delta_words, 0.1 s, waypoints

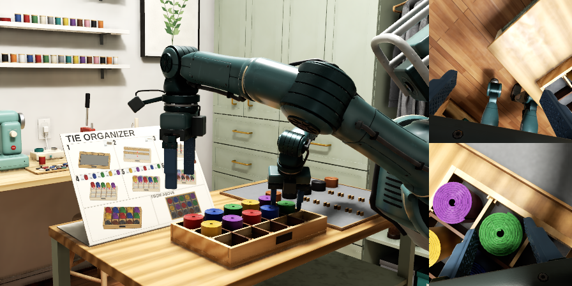R 208 379 1293, 2 90 43, 100 0 -6, 60. L -61 201 875, 0 100 0, 21 0 98, 110. Base. Camera 443, 0 16 99, 100 -2 0

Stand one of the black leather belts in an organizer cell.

R up 20 ccw 1 L right 0 B500500500
